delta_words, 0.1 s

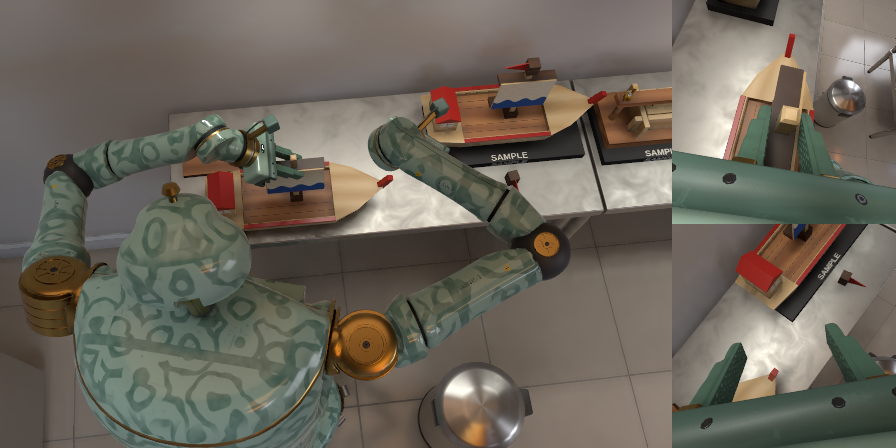R 200 1213 641, 36 81 46, 82 -4 -58, 79. L -51 1292 621, 71 69 8, 11 1 -99, 26. Base. Camera 2342, 2 93 36, 100 -2 0

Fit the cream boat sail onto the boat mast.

R right 0 L down 5 away 1 tipaway 0 close 26 B500500500
